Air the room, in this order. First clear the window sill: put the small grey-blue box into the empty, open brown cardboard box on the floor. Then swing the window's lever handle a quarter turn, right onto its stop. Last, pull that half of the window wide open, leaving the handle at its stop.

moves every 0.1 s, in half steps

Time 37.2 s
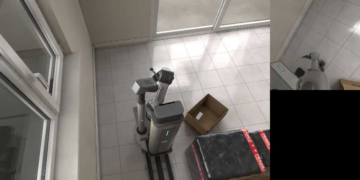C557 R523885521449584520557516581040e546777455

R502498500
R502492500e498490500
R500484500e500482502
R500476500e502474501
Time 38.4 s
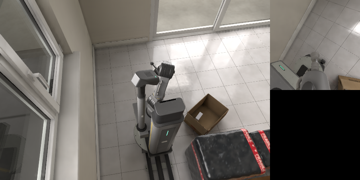C557 R523863521449583520557516581040e544757454

R500460500e502460500
R500460500e500460498
R500462500e498460500
R500460500e498460500
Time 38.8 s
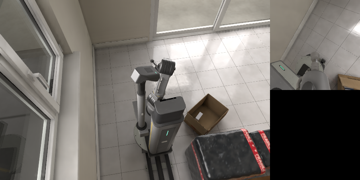C557 R523854521449583520557516581040e544748454

R500460500e500460500
R500462500e502460501
R500460500e502460500
R500460500e500460498
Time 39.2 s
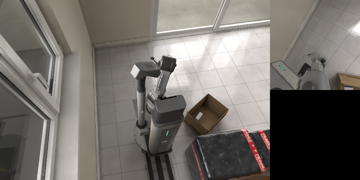C557 R523845521449583520557516581040e544739454

R500460500e500462500
R500462500e502460501
R500460500e500460502
R500462500e500460502
